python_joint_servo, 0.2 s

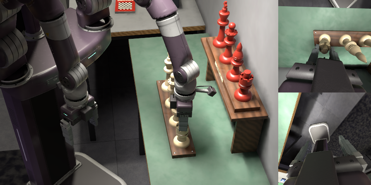R joints -8 10 32 124 0 13 8, 315 -152 202, 0 0 -100, 0 -100 0, 94. L joints -7 46 24 81 0 29 -137, 496 138 120, 0 0 -100, -59 80 0, 38. Torso joints 808. Base. Camera 1049 -726 1163, -49 57 -66, 77 64 -2
right.servo_j([-0.144, 0.178, 0.564, 2.170, 0.000, 0.230, 0.143])
right.gripper.move(0.094)
left.servo_j([-0.116, 0.804, 0.418, 1.409, -0.005, 0.510, -2.386])
left.gripper.move(0.038)
torso.move(0.808)
base.move(0.000, 0.000, 0.000)

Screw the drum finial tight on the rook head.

left.servo_j([-0.119, 0.796, 0.419, 1.415, -0.004, 0.513, -2.375])
